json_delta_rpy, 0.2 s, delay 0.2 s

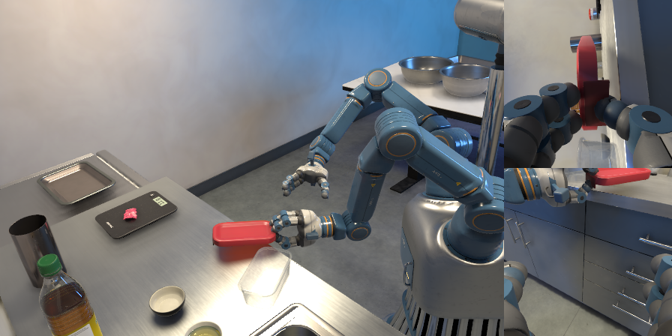R 498 -64 -4, 29 92 -26, 95 -31 0, 110, tips 0 -67 116, 15 66 117, -15 66 117. L 573 202 33, 98 20 7, 6 6 -100, 11, tips 0 18 115, 15 -16 117, -15 -17 117. Camera 477 1164 751, 14 -87 -47, -99 -10 -10

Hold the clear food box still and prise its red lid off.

{"left": {"position": {"x": 4.9, "y": -0.6, "z": 2.9}, "rotation": {"roll": -0.9, "pitch": 0.9, "yaw": -0.6}, "grip": 0.00}}
